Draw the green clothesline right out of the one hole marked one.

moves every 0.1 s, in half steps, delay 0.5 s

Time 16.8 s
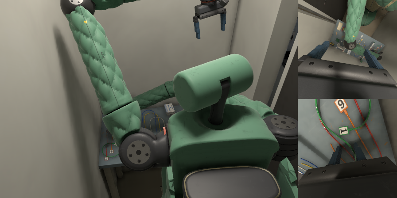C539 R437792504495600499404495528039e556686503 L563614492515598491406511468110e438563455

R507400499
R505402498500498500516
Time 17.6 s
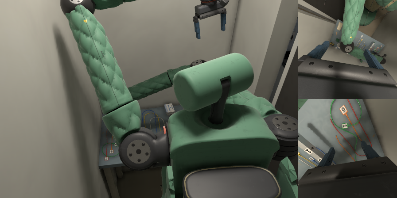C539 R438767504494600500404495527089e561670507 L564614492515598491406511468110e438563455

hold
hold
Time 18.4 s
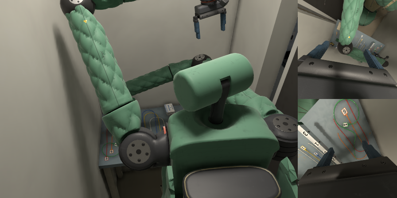C539 R439757504494600500404495527088e563664508 L563614492515598491406511468110e437563455

hold
hold
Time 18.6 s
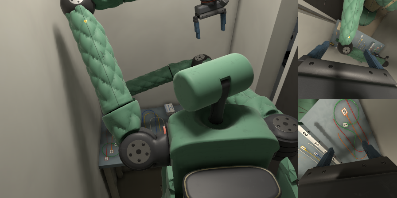C539 R439757504494600500404495527088e563664508 L563614492515598491406511468110e438563455

hold
hold
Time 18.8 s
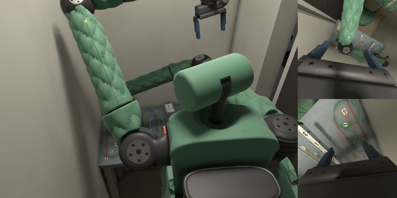C539 R439757504494600500404495527088e562664508 L564614492515598491406511468110e438563455

done
